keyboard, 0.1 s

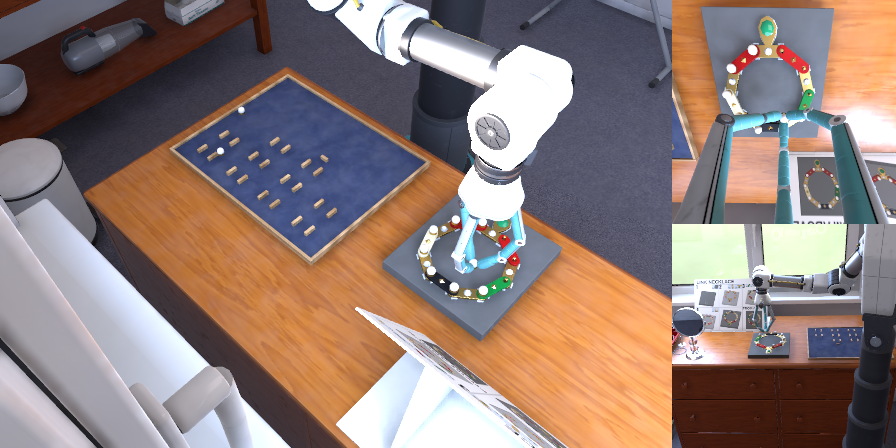R 190 763 541, 0 100 1, 28 0 -96, 8, tips 0 -11 199, 9 5 199, -9 5 199. Base. Camera 837, -2 78 63, 100 3 0

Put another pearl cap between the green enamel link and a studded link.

> d10 f3 s3 x8
